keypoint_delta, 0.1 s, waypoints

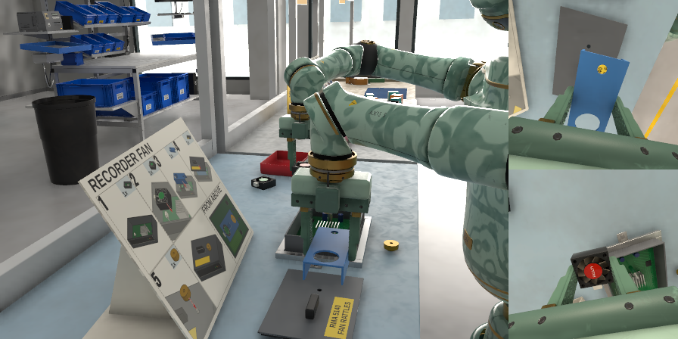R 110 351 1123, 1 100 -1, 92 -1 -40, 49. L 105 346 683, -1 100 1, 96 1 -29, 57. Camera 1350, -1 30 95, 100 3 0

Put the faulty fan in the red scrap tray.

R492499525508499498494499506 L499499500496500502508502499
